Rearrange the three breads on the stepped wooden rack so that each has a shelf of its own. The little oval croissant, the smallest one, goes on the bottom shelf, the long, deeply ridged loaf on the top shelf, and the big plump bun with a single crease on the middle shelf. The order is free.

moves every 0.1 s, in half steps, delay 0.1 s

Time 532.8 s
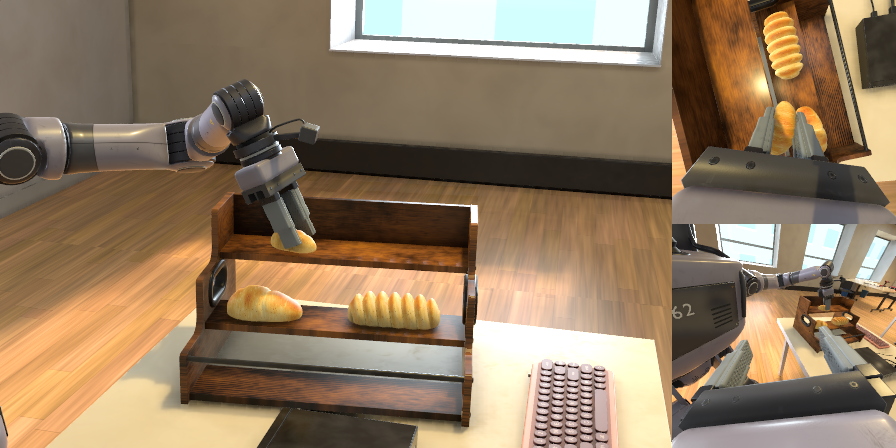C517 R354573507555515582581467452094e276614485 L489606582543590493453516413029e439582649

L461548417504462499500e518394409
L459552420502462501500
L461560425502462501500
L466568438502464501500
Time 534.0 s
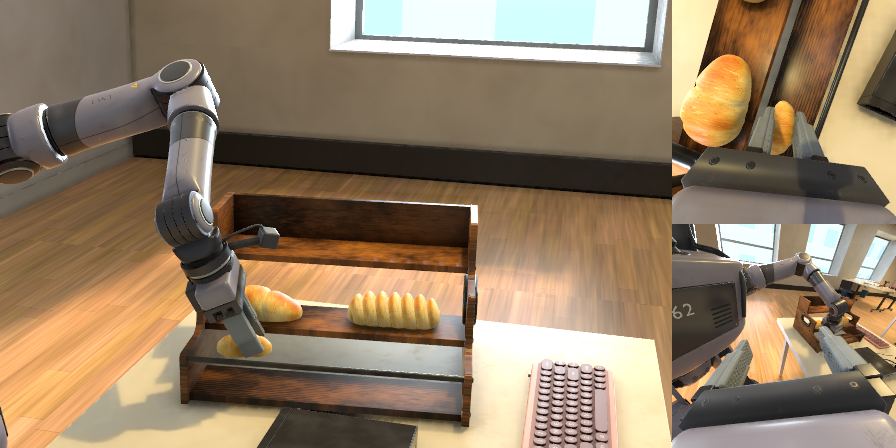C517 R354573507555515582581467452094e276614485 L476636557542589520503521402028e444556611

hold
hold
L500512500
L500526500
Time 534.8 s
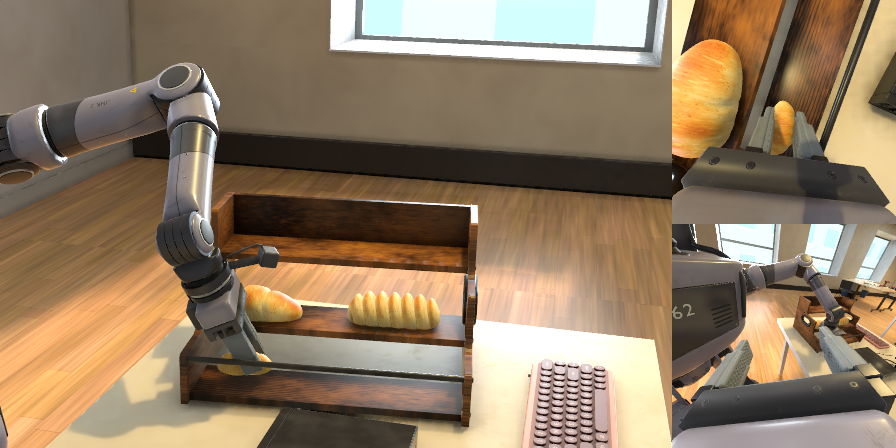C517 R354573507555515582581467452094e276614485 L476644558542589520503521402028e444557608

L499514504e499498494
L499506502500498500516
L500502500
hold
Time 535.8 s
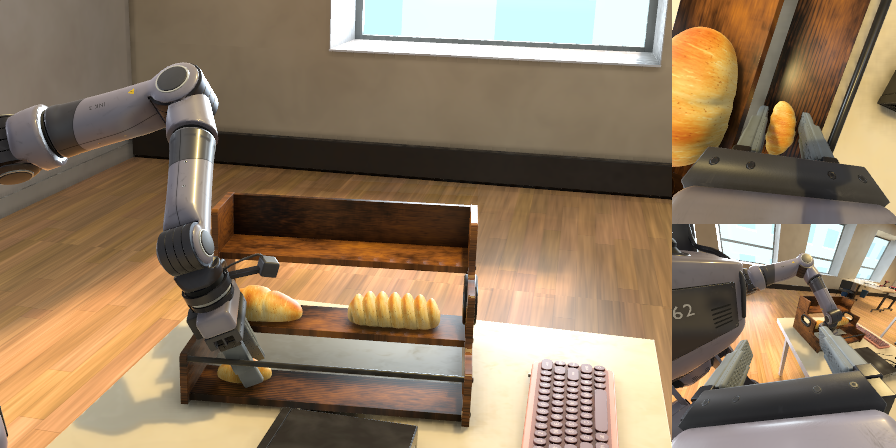C517 R354573507555515582581467452094e276614485 L476646558542589520504521402044e444557607

L502452491500502498500
L506424484500504492500
L516408483502508485500
L541408492503510479500
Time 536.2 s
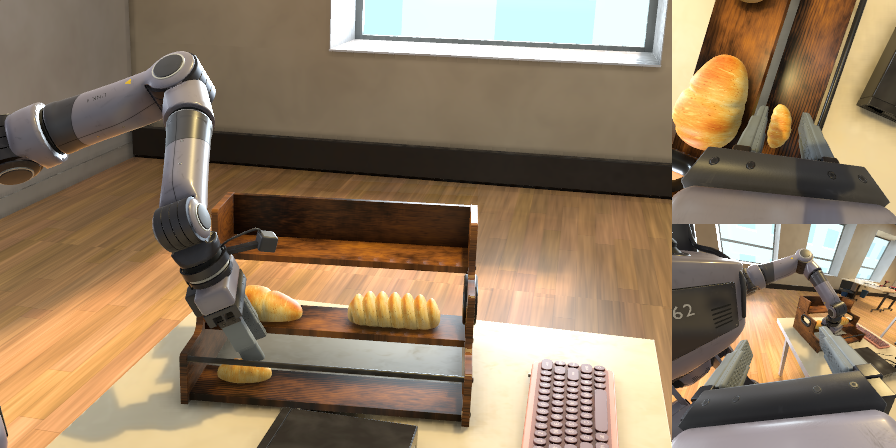C517 R354573507555515582581467452094e276614485 L477634556546587519502520402044e442553608

L567420504502510477540
L588440515502510475540e501496527
L600456522502510475540
L606468527502510475540
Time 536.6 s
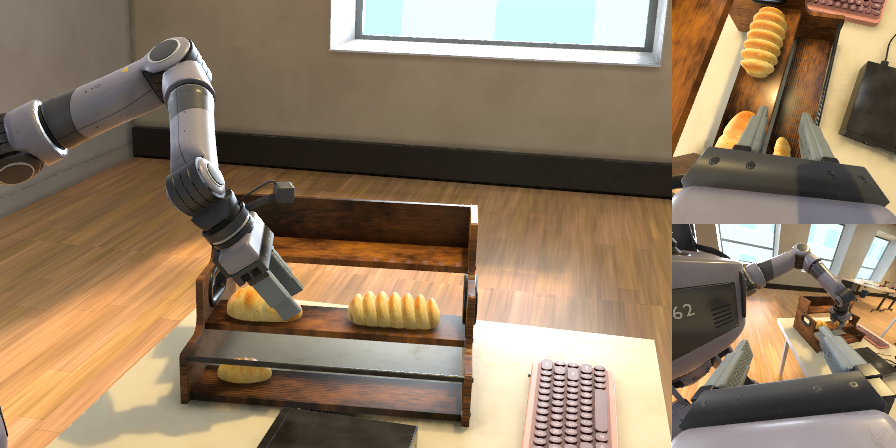C517 R354573507555515582581467452094e276614485 L495617558563576516498522403056e441549614

L604472528502512475538
L595476524500510477500
L580480521499508482500
L555486515500506485500
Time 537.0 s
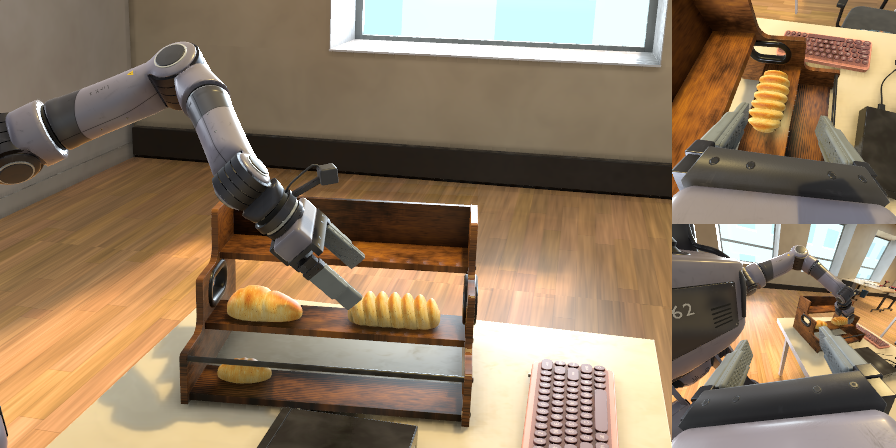C517 R354573507555515582581467452094e276614485 L513612563575565513496524403094e442550617

L531492507500504492500
L513496503
L504500501500500498500
hold
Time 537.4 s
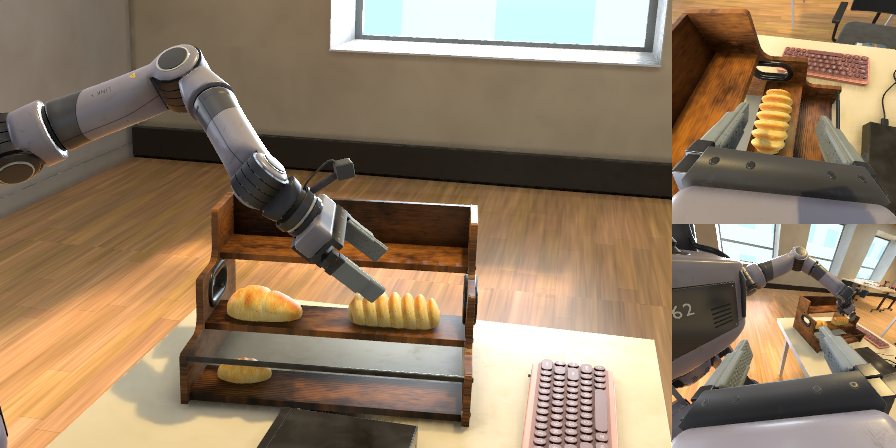C517 R354573507555515582581467452094e276614485 L519610565578562511494524403094e442551618

hold
hold
L515504500
L532512502
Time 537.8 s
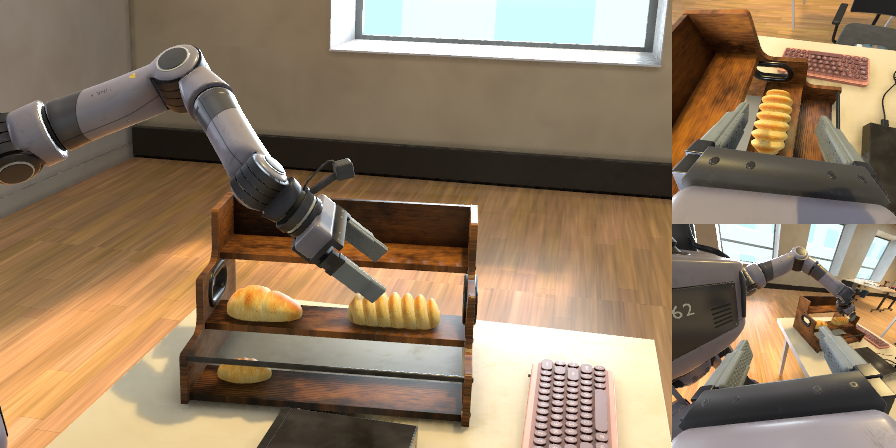C517 R354573507555515582581467452094e276614485 L520610565578561511495524403094e442552617

L537532507500500502500
L534548512
L522554513
L510552514
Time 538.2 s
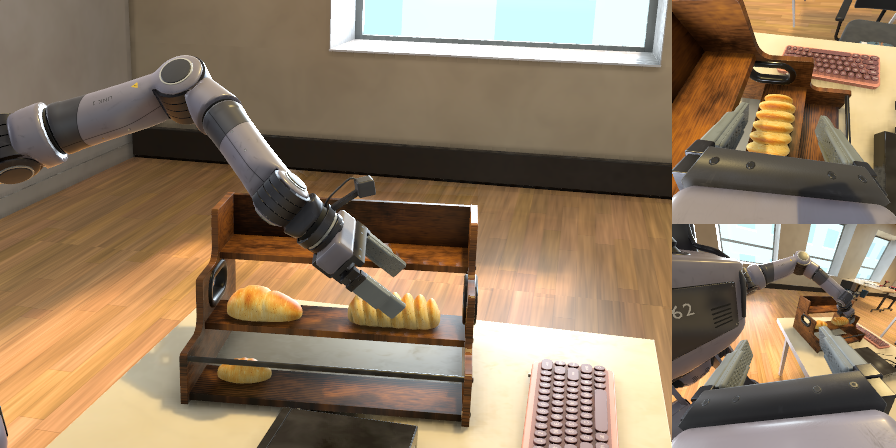C517 R354573507555515582581467452094e276614485 L527618567578562511494525403094e444555614

L501542512
L500530508
L499518504
L500510502
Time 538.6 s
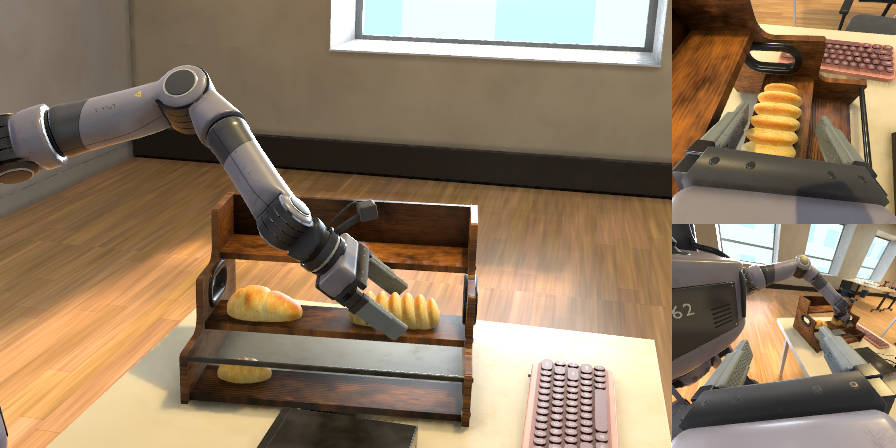C517 R354573507555515582581467452094e276614485 L528626569578562511494525403094e445559613

L499506496494500501500
L498502490490500502500
L497500488486500501500
L497498488484500502500
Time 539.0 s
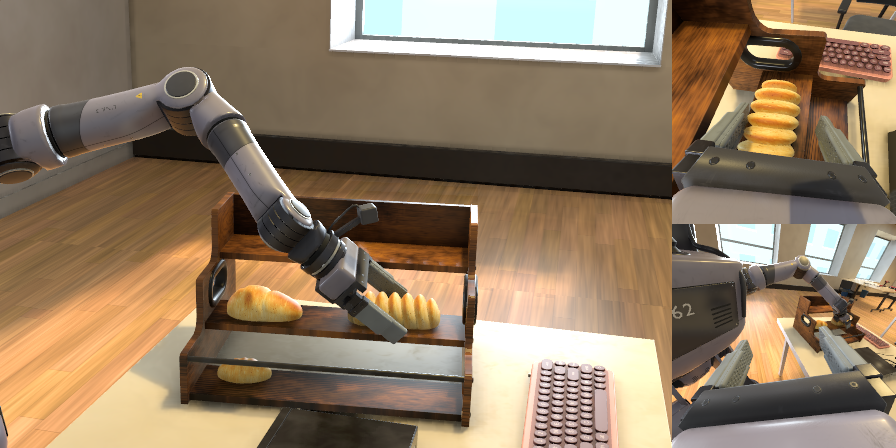C517 R354573507555515582581467452094e276614485 L527627568577563508494520402094e445560614

L498498492484500502500
L499496494484500500500
L499498496
L500500498496500501500
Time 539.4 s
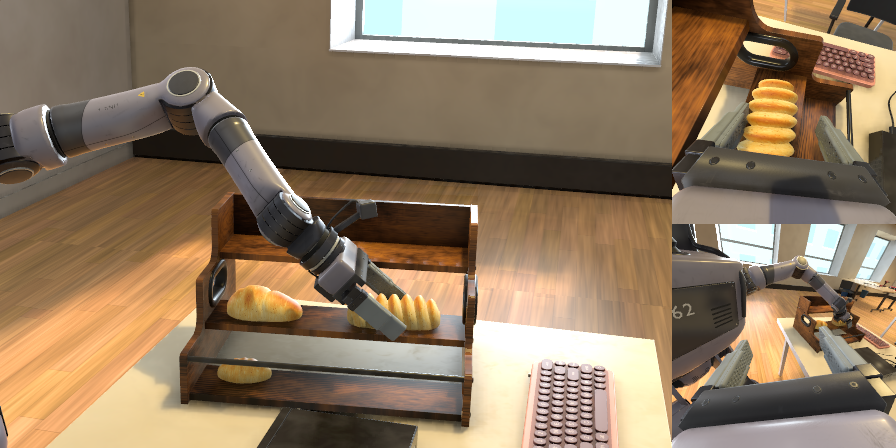C517 R354573507555515582581467452094e276614485 L527627566577564501494508401094e445560618

hold
L500500500500500500460
L500500500500500500460
L500500500500500500460
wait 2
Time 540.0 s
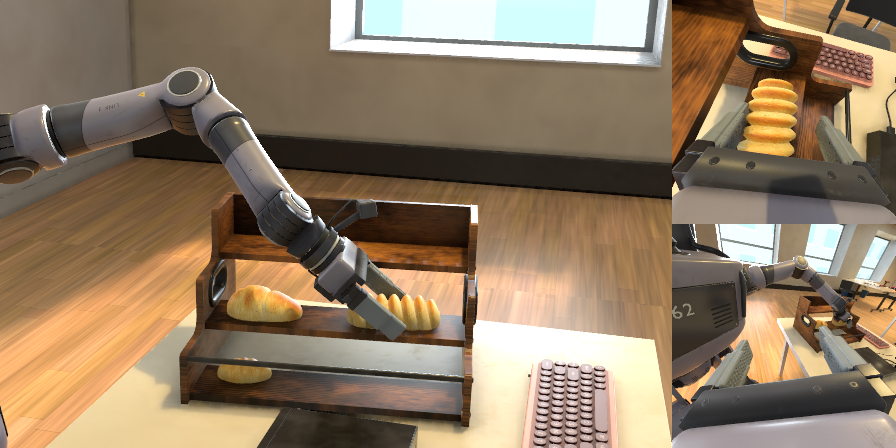C517 R354573507555515582581467452094e276614485 L527626566577564500494508400094e445560618

L500500500500500500474
hold
L500502500500500500497
hold
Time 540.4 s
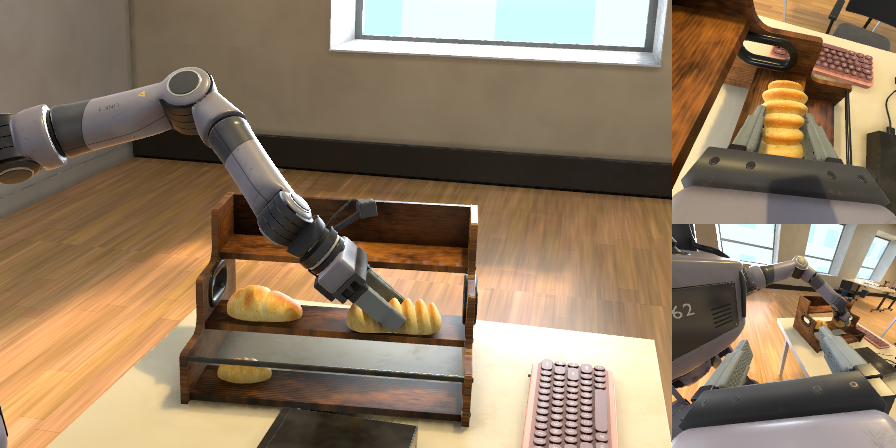C517 R354573507555515582581467452094e276614485 L527626566577564500494508400051e445560618

hold
hold
hold
L501486498
L501466498
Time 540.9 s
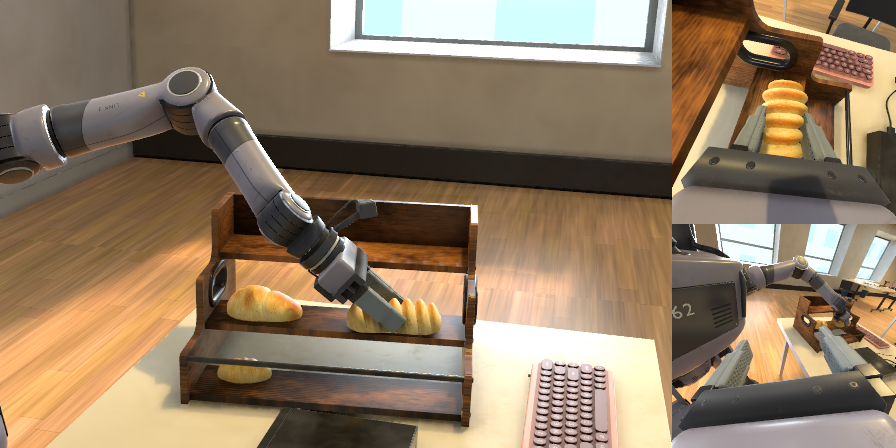C517 R354573507555515582581467452094e276614485 L527626566577564500494508400049e445560618

L501442496
L500426500
L505416519e491484537
L511416545500498500500e491494554
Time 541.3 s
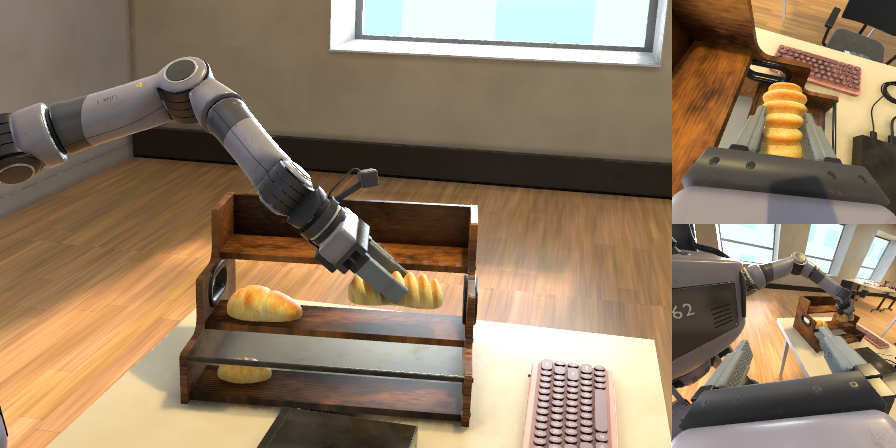C517 R354573507555515582581467452094e276614485 L527613566577564500494508400049e444556621

L516430570
L517446582500496498500
L516464579
L515472566
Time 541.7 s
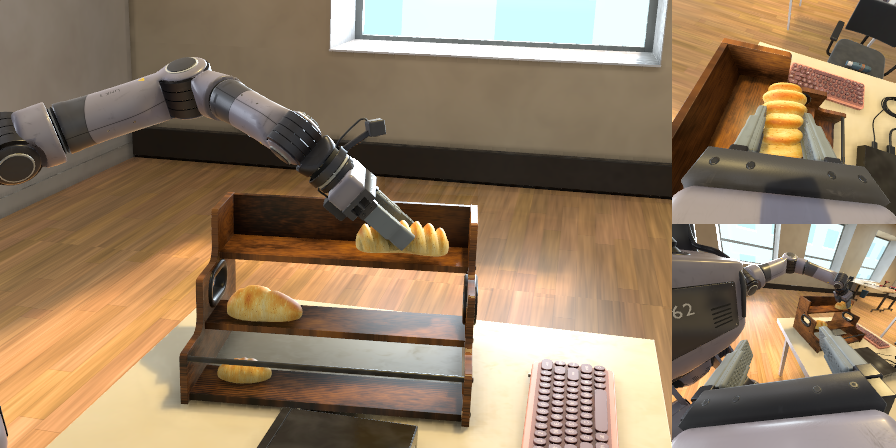C517 R354573507555515582581467452094e276614485 L531598584577564502496507400049e441559638

L509484543
L504492524
L503496512
hold
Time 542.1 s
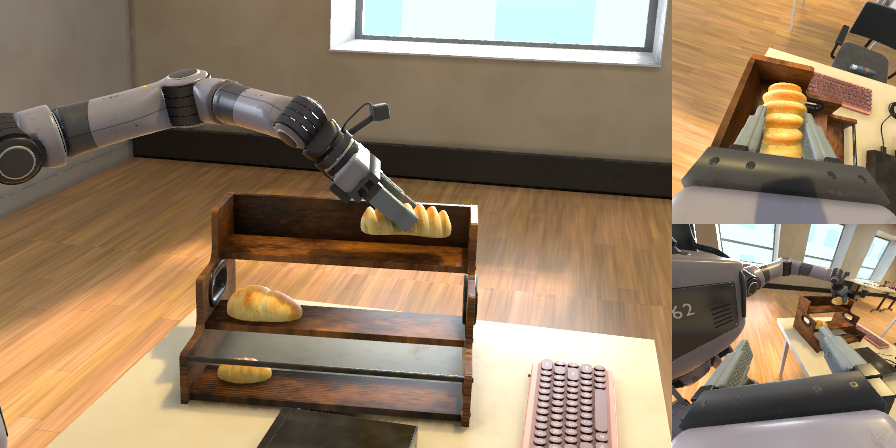C517 R354573507555515582581467452094e276614485 L532596591577564502497507400049e440563642

L500498502
hold
hold
L499512504
L498526509
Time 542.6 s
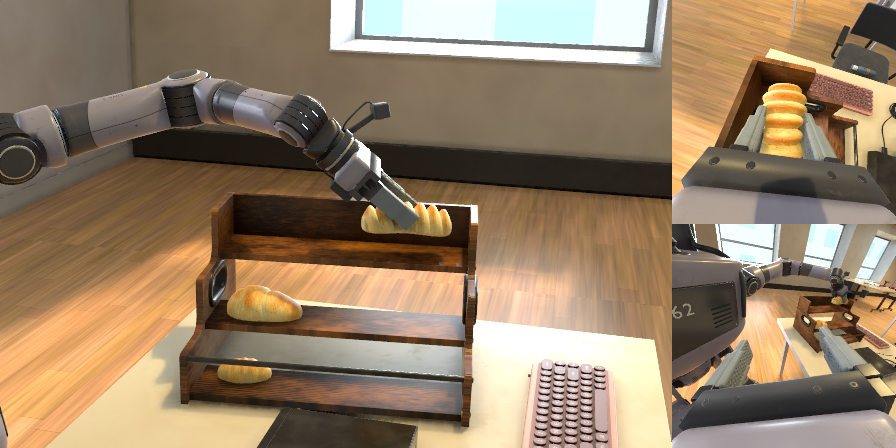C517 R354573507555515582581467452094e276614485 L532596591577564502497508400049e440564643

L498538509
L500540506
L499536504
L499526502
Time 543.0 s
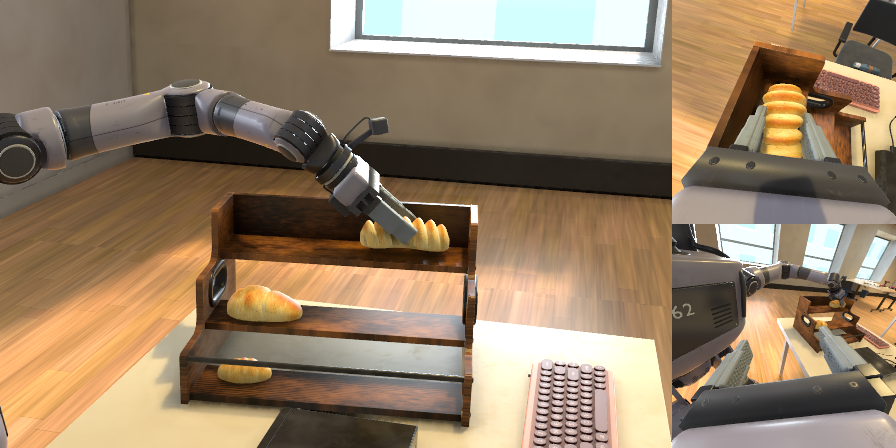C517 R354573507555515582581467452094e276614485 L532603593577564502497508400049e440568645

L500516502
L500510500500500500525
hold
hold
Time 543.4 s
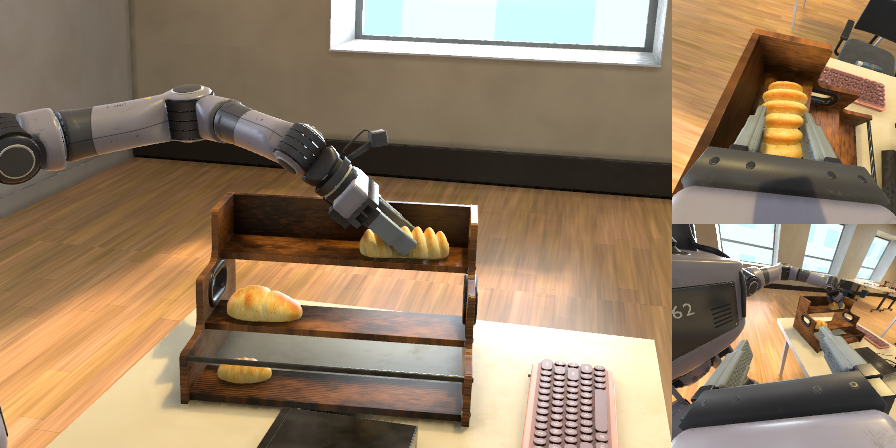C517 R354573507555515582581467452094e276614485 L532607593577564503497508400049e440570645

hold
hold
hold
hold
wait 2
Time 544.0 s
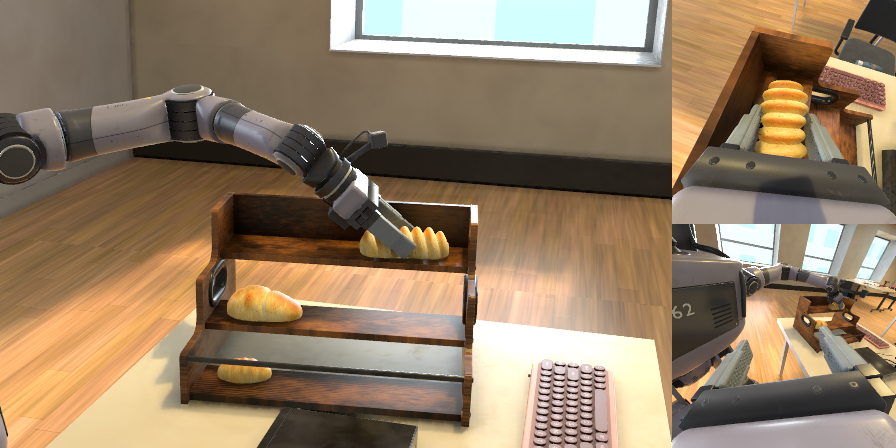C517 R354573507555515582581467452094e276614485 L532607593577564503497508400074e440570645

hold
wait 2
L496480499
L487458497
L474436494498502500500
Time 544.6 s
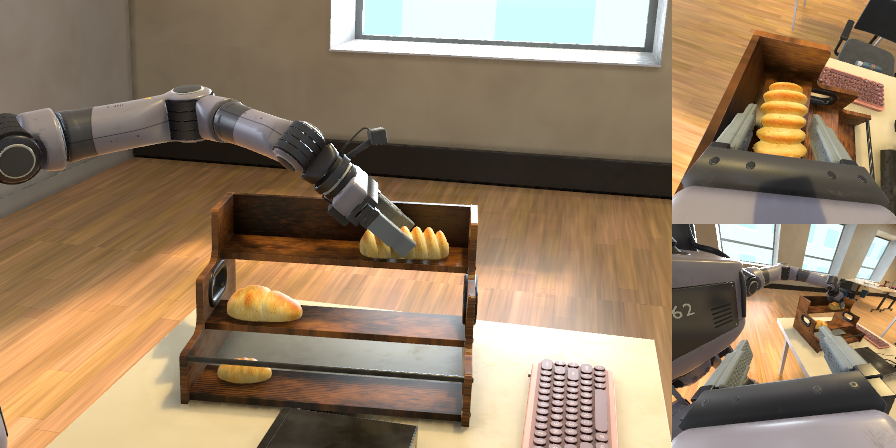C517 R354573507555515582581467452094e276614485 L530603593577564502497508400074e440570646

L462422495496506501521
L449420501496508501500e500576508
L435426506496506501500e501586498
L423438515497506503500e500576492
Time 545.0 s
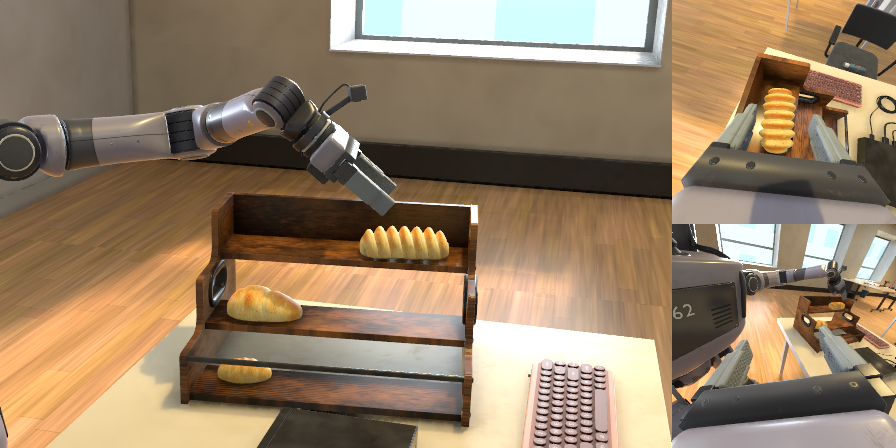C517 R354573507555515582581467452094e276614485 L519587593576565497492504400074e440584648

L419442520497506503500
L424456519497506503500
L436464516497504503500
L453476512
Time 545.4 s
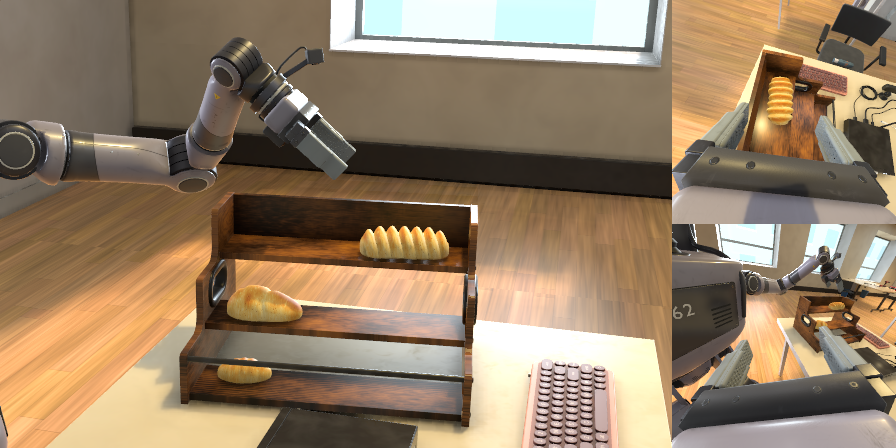C517 R354573507555515582581467452094e276614485 L503577596574567491487501401094e439593646

L473486507
L488496503500500500500
hold
hold
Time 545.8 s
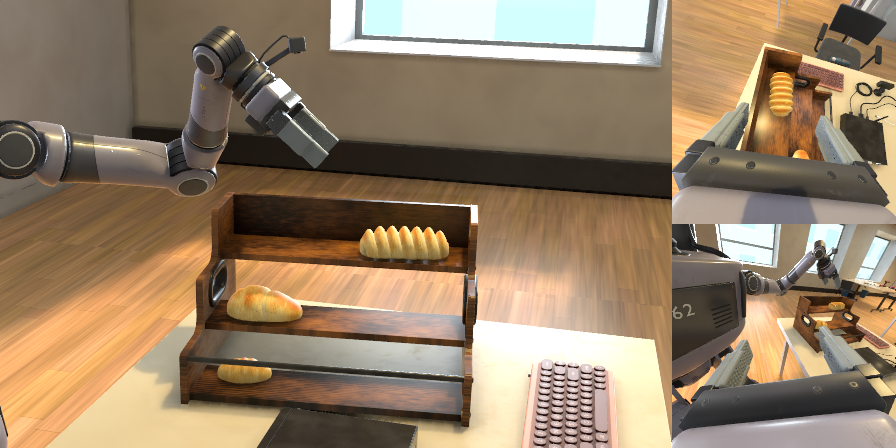C517 R354573507555515582581467452094e276614485 L499575597574567490487500401094e439594646

hold
hold
hold
hold
